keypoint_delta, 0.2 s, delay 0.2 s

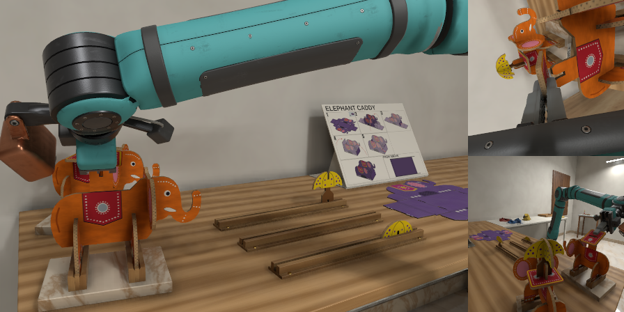R -209 120 590, -27 50 82, 16 87 -47, 5. Camera 348, 0 20 98, 100 -2 0

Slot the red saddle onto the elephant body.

R503512494498497501496489507
